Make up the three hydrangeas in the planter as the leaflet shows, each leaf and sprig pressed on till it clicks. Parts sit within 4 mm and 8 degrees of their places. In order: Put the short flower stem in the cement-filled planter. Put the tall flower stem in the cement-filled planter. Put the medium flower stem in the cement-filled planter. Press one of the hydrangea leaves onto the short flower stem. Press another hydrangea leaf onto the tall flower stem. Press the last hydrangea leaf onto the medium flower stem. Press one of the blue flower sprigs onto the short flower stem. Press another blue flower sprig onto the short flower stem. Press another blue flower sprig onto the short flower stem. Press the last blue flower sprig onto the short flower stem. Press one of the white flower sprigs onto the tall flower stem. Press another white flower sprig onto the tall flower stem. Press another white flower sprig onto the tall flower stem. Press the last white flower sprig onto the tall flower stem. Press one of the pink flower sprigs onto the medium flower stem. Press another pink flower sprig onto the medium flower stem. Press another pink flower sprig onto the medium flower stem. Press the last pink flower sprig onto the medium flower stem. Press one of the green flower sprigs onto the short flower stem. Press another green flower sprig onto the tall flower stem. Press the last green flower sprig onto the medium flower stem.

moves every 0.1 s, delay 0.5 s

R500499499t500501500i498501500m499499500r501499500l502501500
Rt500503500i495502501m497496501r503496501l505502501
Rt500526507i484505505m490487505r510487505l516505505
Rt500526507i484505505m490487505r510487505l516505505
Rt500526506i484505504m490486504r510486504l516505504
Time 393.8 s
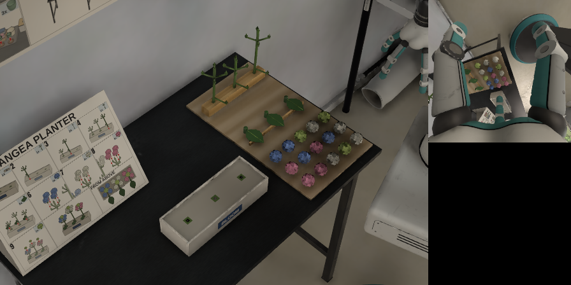C549 R637814580500600500449500414158t500410647i585472647m553573647r447573647l415472647e631671517

Rt500527502i484505503m490486503r510486503l516505503
Rt500527500i484505502m490486502r510486502l516505502
Rt500526498i484505501m490486501r510486501l516505501
Rt500521496i484505500m490486500r510486500l516505500
Rt500516495i484505499m490486499r510486499l516505499
Rt500513494i484505498m490486498r510486498l516505498
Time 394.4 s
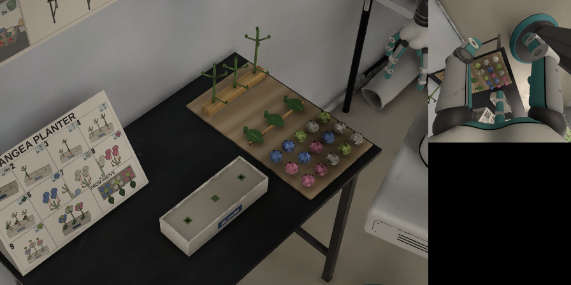C549 R637814580500600500449500414120t500438654i568478652m542558652r458558652l432478652e631671517

Ri484505497m490487497r510487497l516505497
Ri485505497m491487497r509487497l515505497
Ri486505496m491488496r509488496l514505496
Ri487504496m492489496r508489496l513504496
Ri490503497m494492497r506492497l510503497
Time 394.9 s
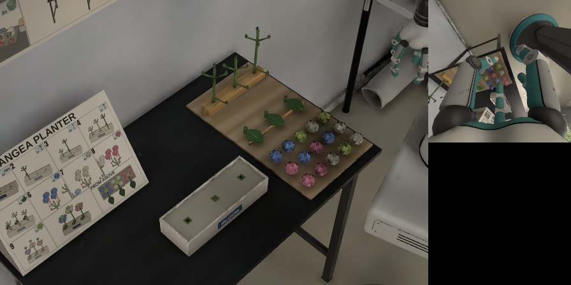C549 R637814580500600500449500414059t500476649i542486652m526536652r474536652l458486652e631671517

R500499498
hold
R500499499
hold
hold
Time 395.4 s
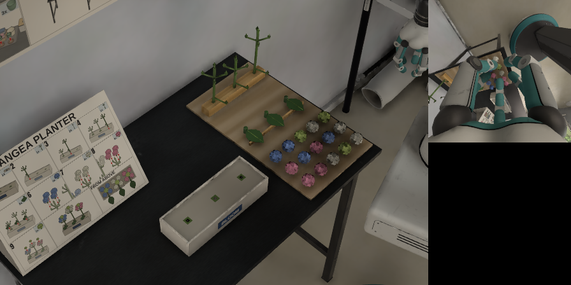C549 R637814580500600500449500414030t500480646i524492648m514520648r486520648l476492648e631671517

B500499500
B500490500
B501476500
B502462499
B502454499
B502453499
B502459500
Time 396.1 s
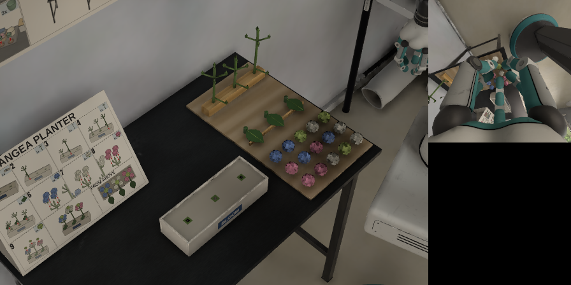C549 R637814579500600500449500414025t500479647i519493647m512517647r488517647l481493647e631671517

B502471500
B501487500
hold
hold
hold
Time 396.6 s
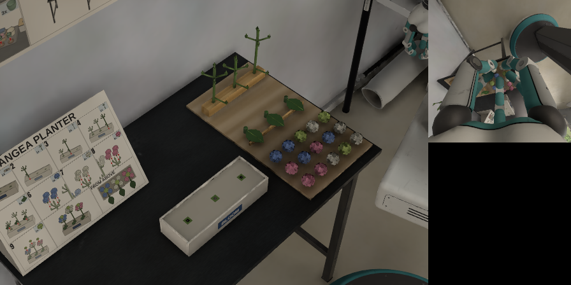C549 R646814597500600500449500414025t500479647i519493647m512517647r488517647l481493647e640671534

hold
hold
hold
hold
hold
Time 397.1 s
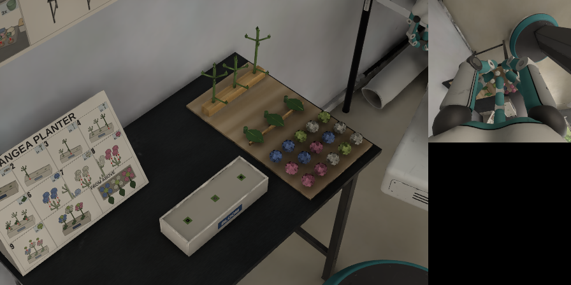C549 R649813602500600500449500414025t500479647i519493647m512517647r488517647l481493647e643671540

R500500499
R500504499e500505500
R500510499e500511500
R500516499e500517499
R500520499e500521500
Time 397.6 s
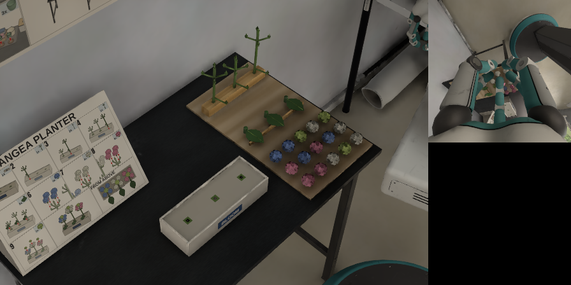C549 R649814603500600500449500414025t500479647i519493647m512517647r488517647l481493647e644671540

R500525499e500524503
R500526499e500524504
R500523499e500522502
R500520499e500521500
R500520499e500521500
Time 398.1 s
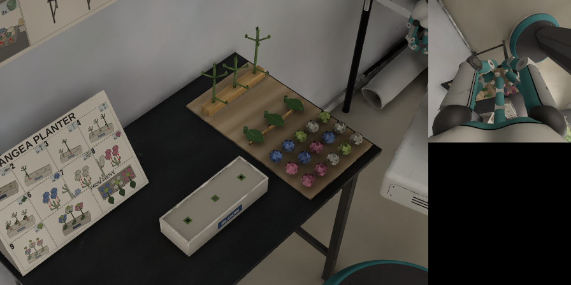C549 R649818603500600500449500414025t500479647i519493647m512517647r488517647l481493647e644676540

R500520499e500521500
R500519499e500520499
R500519499e500520499
R500520499e500521500
R500520499e500521500
